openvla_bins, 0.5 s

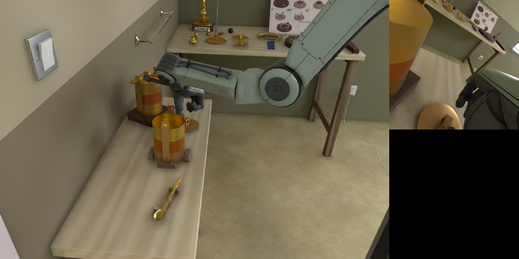R -28 -49 1145, 0 84 54, 51 -47 72, 23, tips 22 27 129, 22 86 130, 8 52 90, -13 49 80. Camera 600, 1 -85 -52

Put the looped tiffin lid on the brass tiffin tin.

128 135 132 128 129 129 53 128 128 128 128 128 128 128 128 128 128 128 128
